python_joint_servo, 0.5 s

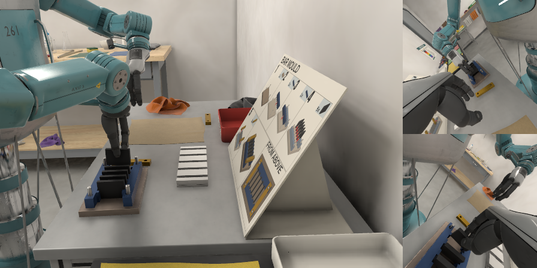R joints 45 42 -69 113 72 -58 -32, 331 -74 84, -3 1 -100, -2 100 1, 3, tips 15 37 124, 21 55 125, 3 54 125. L joints 50 56 -65 123 80 -58 -27, 345 135 151, 0 -1 -100, -10 100 -1, 36, tips 15 -21 124, 21 -72 125, 4 -73 125. Torso joints 373. Base. Camera 527 -821 383, 0 94 -34, 100 -1 -3
right.servo_j([0.779, 0.727, -1.197, 1.980, 1.251, -1.016, -0.553])
right.gripper.move(0.003)
right.move_thumb(0.015, 0.037, 0.124)
right.move_index(0.021, 0.055, 0.125)
right.move_middle(0.003, 0.054, 0.125)
left.servo_j([0.877, 0.970, -1.126, 2.148, 1.391, -1.015, -0.478])
left.gripper.move(0.036)
left.move_thumb(0.015, -0.021, 0.124)
left.move_index(0.021, -0.072, 0.125)
left.move_middle(0.004, -0.073, 0.125)
torso.move(0.373)
base.move(0.000, 0.000, 0.000)

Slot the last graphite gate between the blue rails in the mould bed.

right.servo_j([0.775, 0.724, -1.202, 1.968, 1.255, -1.012, -0.572])
right.gripper.move(0.000)
right.move_thumb(0.016, 0.053, 0.118)
right.move_index(0.020, 0.044, 0.121)
right.move_middle(0.004, 0.047, 0.121)
left.move_middle(0.004, -0.072, 0.126)
